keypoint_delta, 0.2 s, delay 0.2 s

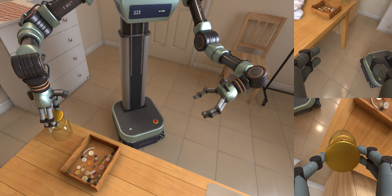R -334 516 423, 0 100 0, 17 0 -98, 59, tips 0 -40 145, 12 35 146, -12 36 146. L 268 486 498, -80 59 -12, -13 2 99, 92, tips 0 55 145, 12 -54 146, -12 -54 146. Camera 639, 4 68 73, 100 -6 0

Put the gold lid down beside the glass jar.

R500494495506499487495500515t500530493i500477495m500476495 L500501500500500504501500495t500501500i500499500m500499500
